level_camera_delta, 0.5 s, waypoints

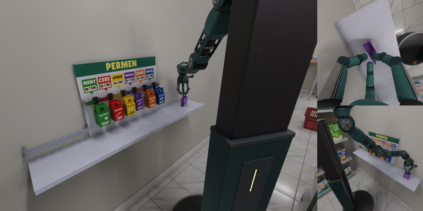R 195 389 1207, 9 99 12, -13 13 -98, 16, tips 0 -16 152, 15 8 152, -14 8 153. Base. Camera 508, -1 38 92, 100 3 0

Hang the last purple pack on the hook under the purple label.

R500502499500500500484t500510500i492495500m509495500 B500500500
